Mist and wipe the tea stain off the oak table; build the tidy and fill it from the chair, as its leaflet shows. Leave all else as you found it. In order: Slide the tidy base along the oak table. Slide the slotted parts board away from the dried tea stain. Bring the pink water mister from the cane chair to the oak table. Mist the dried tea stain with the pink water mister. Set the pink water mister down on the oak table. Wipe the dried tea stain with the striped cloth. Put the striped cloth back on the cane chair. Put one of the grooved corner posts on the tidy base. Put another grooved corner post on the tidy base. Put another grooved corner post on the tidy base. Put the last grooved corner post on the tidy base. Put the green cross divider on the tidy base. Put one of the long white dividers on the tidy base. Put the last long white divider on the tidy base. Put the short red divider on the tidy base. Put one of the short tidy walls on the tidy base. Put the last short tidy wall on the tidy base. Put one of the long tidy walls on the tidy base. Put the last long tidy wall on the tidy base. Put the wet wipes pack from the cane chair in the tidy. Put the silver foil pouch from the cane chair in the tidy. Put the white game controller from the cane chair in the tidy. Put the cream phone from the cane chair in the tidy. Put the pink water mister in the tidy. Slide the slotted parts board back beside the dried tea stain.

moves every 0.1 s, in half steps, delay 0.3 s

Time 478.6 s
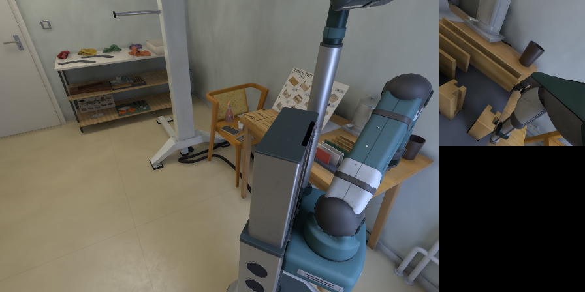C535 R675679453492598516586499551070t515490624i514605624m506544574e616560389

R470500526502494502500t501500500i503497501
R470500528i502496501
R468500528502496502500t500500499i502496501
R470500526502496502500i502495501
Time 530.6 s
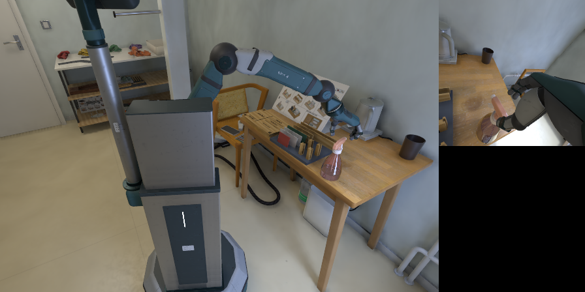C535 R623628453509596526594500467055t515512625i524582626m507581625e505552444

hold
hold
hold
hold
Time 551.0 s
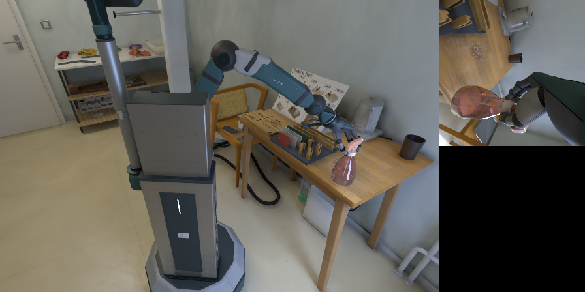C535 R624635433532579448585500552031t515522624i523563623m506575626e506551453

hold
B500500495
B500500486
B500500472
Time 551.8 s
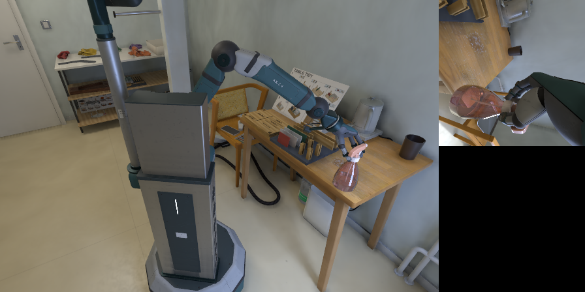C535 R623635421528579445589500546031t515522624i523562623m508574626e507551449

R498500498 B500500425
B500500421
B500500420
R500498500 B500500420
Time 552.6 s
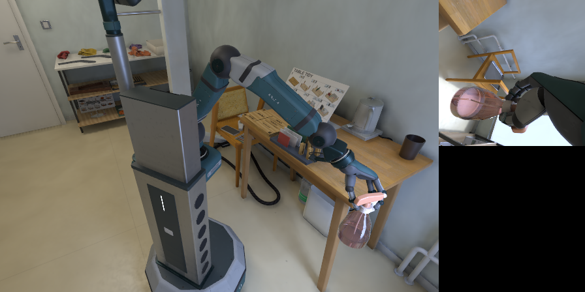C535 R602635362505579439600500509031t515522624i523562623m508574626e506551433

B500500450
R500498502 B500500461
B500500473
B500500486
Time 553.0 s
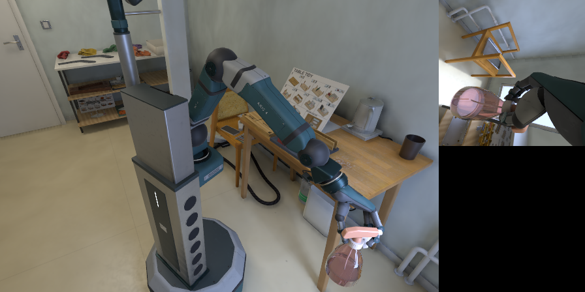C535 R581635334492579439599500487031t515522624i523562623m508574626e502551424

R502498502 B505500490
B519500480
R500498502 B534499463
B543498452
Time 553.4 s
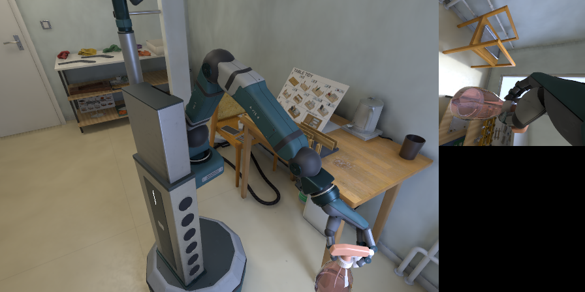C535 R574635327488579440598500480031t515522624i523562623m508574626e501551422

R498498498 B542498452
Rt501522494 B532499465
R498500500 B516500483
R500500500
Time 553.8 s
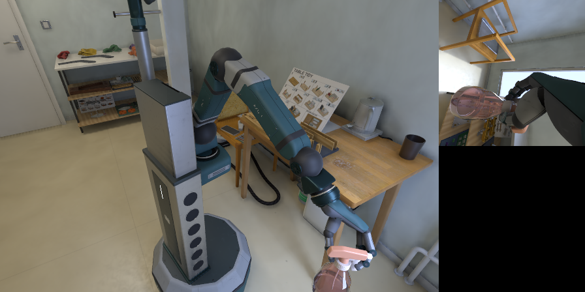C535 R572635325482579441596500471031t515522624i523562623m508574626e508551426

R498498500
hold
hold
hold
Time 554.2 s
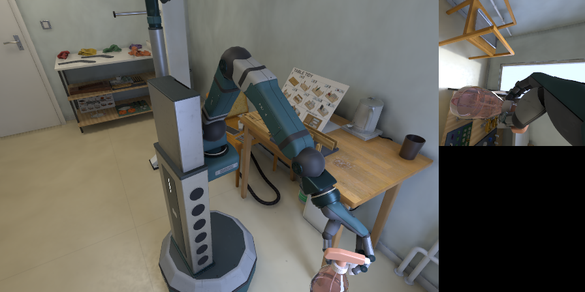C535 R570635323479579443594500465031t516522624i523562623m508574626e513551429

hold
hold
hold
R538500520500492500500
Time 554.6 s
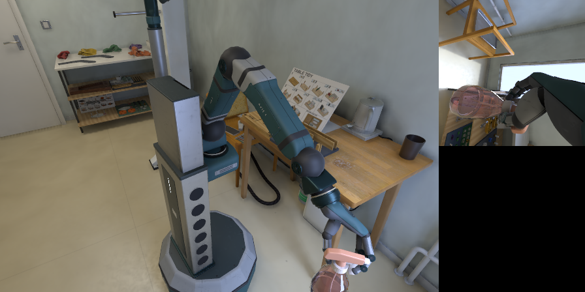C535 R570635324479579443594500465031t516521624i523562623m508574625e513551429

R578502539500484500500
R601502551500480500500
R599504551500480500500
R599504553500480500500
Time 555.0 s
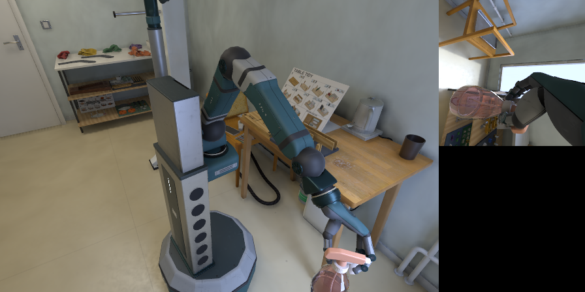C535 R575635326481579442595500469031t516521624i523562623m508574625e515552429

R599504555500482500500
R597502559500482498500
R595502563500482498500
R591502567500480500500
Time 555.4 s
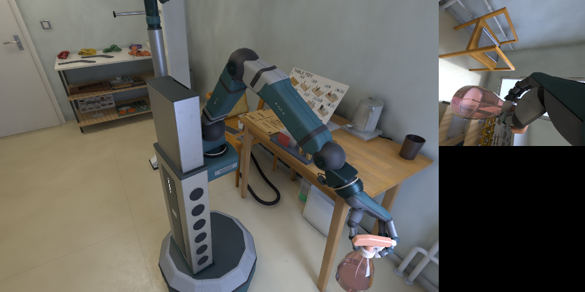C535 R593636335488579440598501481031t516521624i523562623m508574625e520553430

R589502569500480500500
R587504573500482500500
R585504575500482498500
R583502577500482498500
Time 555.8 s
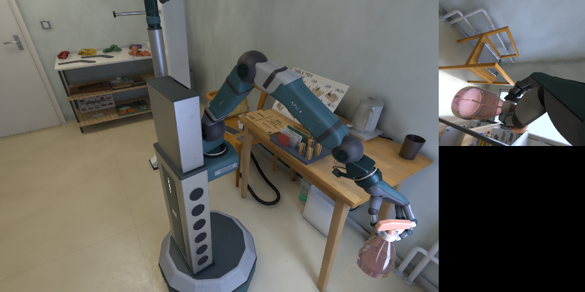C535 R613637347496579439600500494031t516521624i523562623m508574625e527555432

R581502579500482500500
R577502583500482500500
R573502585500482500500
R569502587500482500500
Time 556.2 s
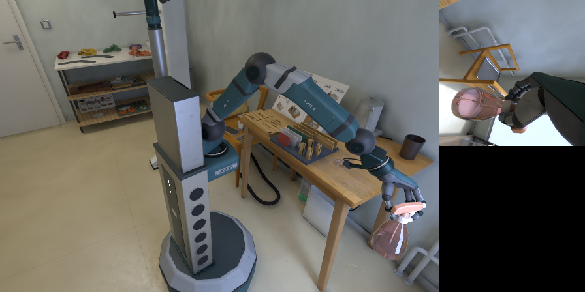C535 R630638362504579439600500507031t516521624i523562623m508574625e534557435

R569502589500482500500
R565502593500482498500
R563502595500482498500
R559502595500482500500
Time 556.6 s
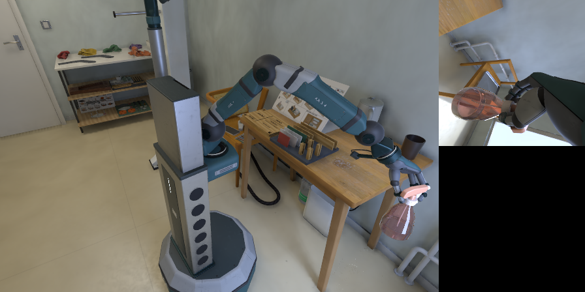C535 R646638379512579440598501520031t516521624i523562623m508574625e540560439

R555504597500482500500
R551502599500482500500
R549500601500484498500
R547502603500484498500
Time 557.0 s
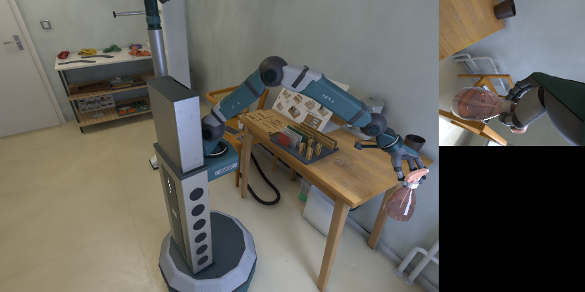C535 R659639397520579442595500532031t516521624i523562623m508574625e546563444

R543504604500482500500
R539502606500482500500
R535502608500484500500
R533500608500484500500
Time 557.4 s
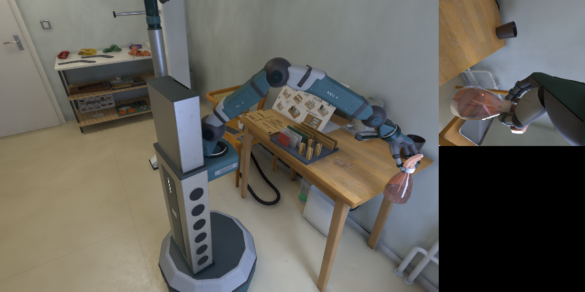C535 R670640418527579445590500544031t516521624i523562623m508574625e550565451

R529502608500484500500
R525504608500484498500
R523502610500484498500
R519502612500484500500
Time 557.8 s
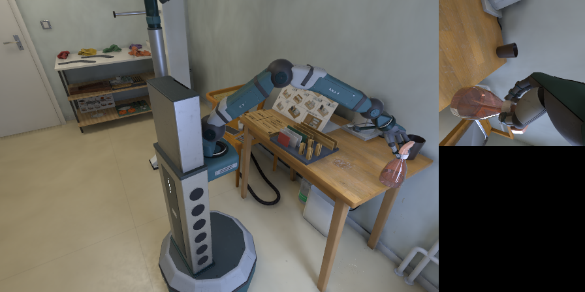C535 R678641442534579449583501556031t516521624i523562623m508574625e555569459

R517502612500484500500
R513502610500484500500
R511502610500484500500
R513502612500484500500
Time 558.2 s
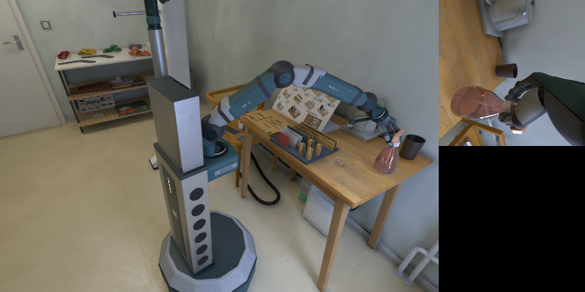C535 R683641462539579453577500564031t516521624i523562623m508574625e558571465

R511502604500484500500
R507500568
hold
hold
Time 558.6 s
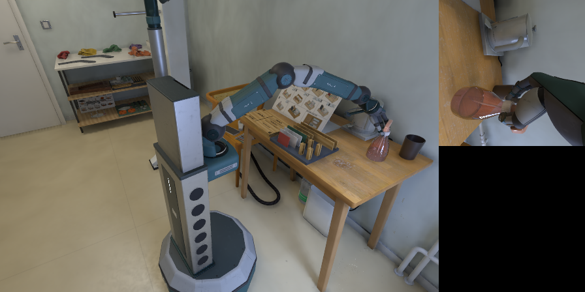C535 R686642487545579458568501574031t516521624i523562623m508574625e561577475

R500500502500500498500
hold
hold
hold
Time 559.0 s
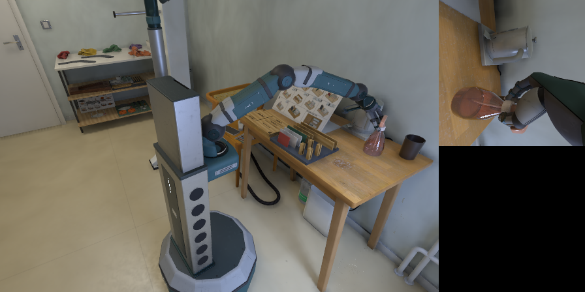C535 R687642493546579459566500575031t516521624i523562623m508573625e561577476

hold
R498498500
hold
R498498498
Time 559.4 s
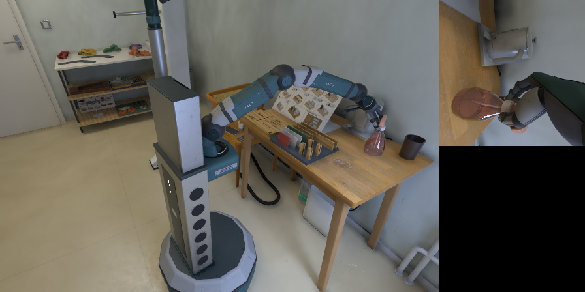C535 R687643493547579460566500576031t516521624i523562623m508573625e561577476

hold
hold
hold
R500512500
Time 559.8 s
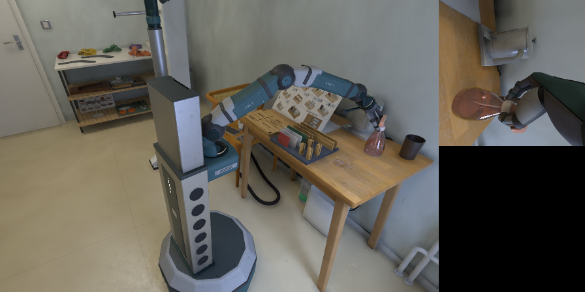C535 R687643493547579460566500576031t516521624i523562623m508574625e561577476

R500526500
R498530500
R498520500
hold
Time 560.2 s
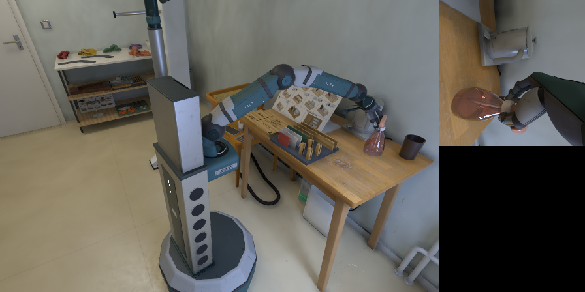C535 R687643493547579460566500575031t516521624i523562623m508574625e561577476

R500502500
Rt501523495i500498500m498479492
hold
Rt501517496m498484494
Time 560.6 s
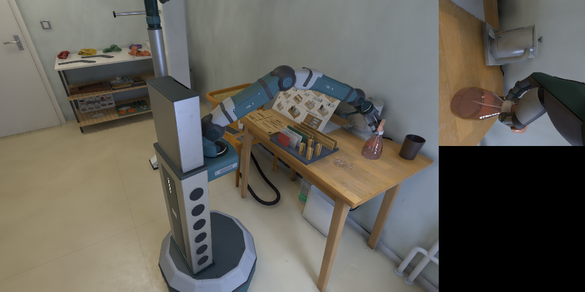C535 R686648493547579460566500576031t516521624i523562623m508574625e562579476

Rt500506499i500499500m500495499
Rt500499499i500501499m501502500
Rt500497500i500504500m501504500
Rt500497499i500506500m501503499
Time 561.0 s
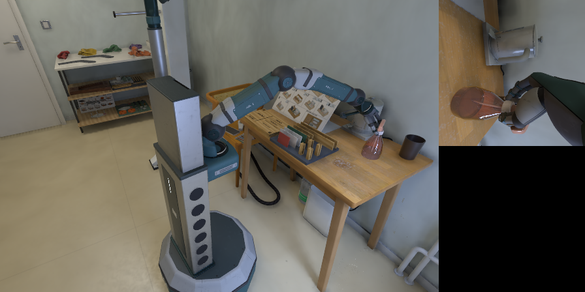C535 R687648493547579459566500576031t516521625i524562624m506573625e562579476

Rt500487500i501521503m500513500
R500500500t500483500i501530502m500521499
Rt500487500i500532500m499520499
Ri499525497m499513498
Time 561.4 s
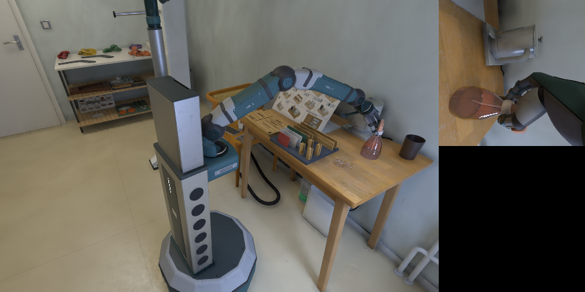C535 R687648493547579459566500576039t516517624i524564623m507578625e562579476

Ri498517496
Rm500499500
Ri499509497m500494501
Ri499507498m501491502
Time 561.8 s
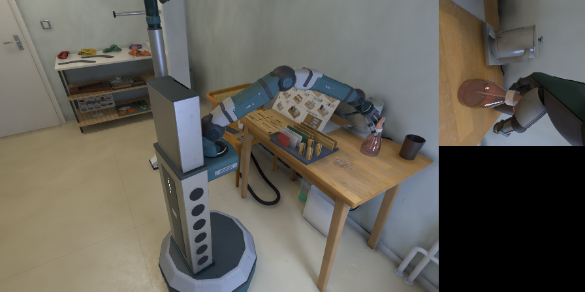C535 R686648493547579459566500576083t516502624i524596625m506605624e562579476

Ri500505499m501489502
Ri500505499m501487502
Ri500504500m501486502
Ri500504500m502486502
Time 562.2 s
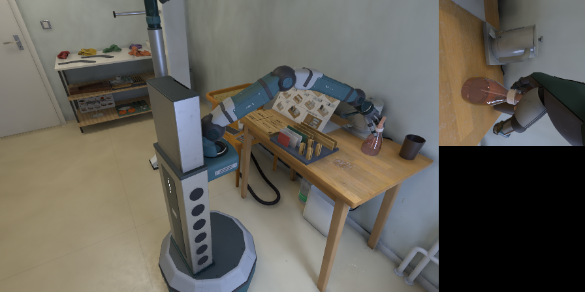C535 R687648493547579459566500576086t516501624i523598624m505606623e562579476

R500502502m502487501
R500504502i500505499m502488501
Ri500505499m502489500
Ri500505499m502489500
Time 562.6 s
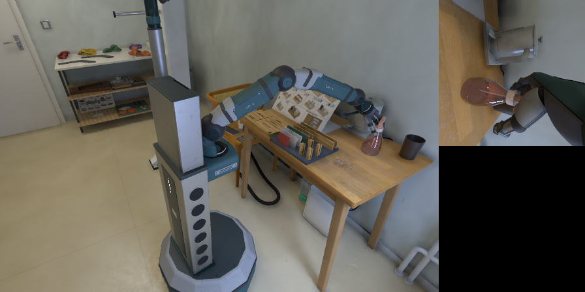C535 R687648493547579459566500576080t516501624i524594625m505598625e562579476

hold
Rm503490500
R498502502
R484500512500498502500
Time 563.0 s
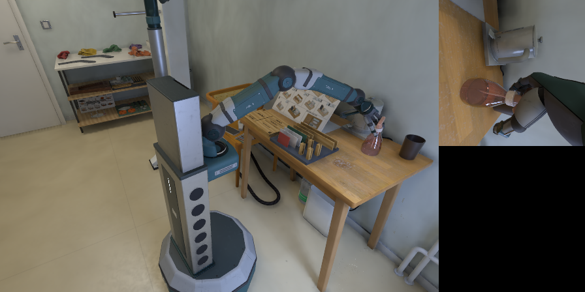C535 R687648493547579460566500576078t516501624i524593626m505595625e562579476

R468498524500496502500
R458490534500494500500
R454480539500494500500
R452468543500492500500i498507498m502493500
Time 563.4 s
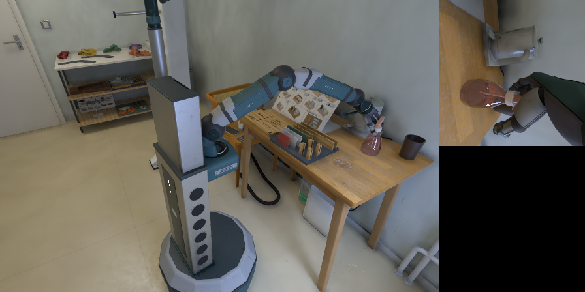C535 R685648495547579460565500576077t516501624i525592626m506594625e560576477

R452462543500492500500i497506498m502496500
R468470528
Ri497501499m501501500
Ri497499500m501503501
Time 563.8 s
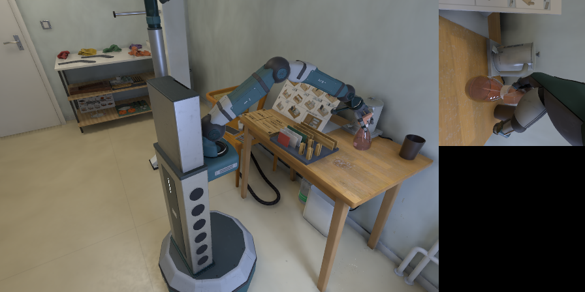C535 R676645502549579462561500579075t516501624i525594625m507589625e555570479

Rm501504500
Ri497499500m501504500
Ri497498501m501504500
Ri496497501m501504500
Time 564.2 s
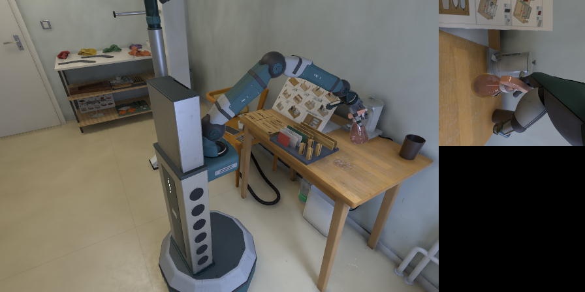C535 R672641505549579463559500580076t516501624i525596624m507589625e551567479

Ri497496501m501504500
Ri497496501
hold
Ri497496500m501503499
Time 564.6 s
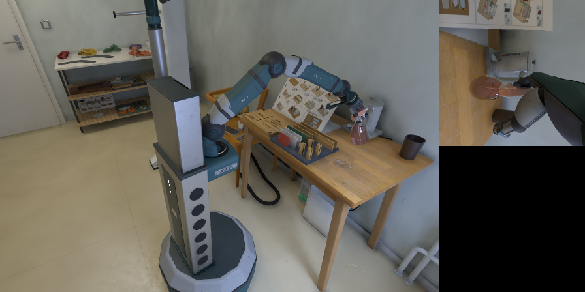C535 R672641505549579463560500580078t516501624i524596625m507593626e552567479

hold
hold
hold
Ri499501500m501498500
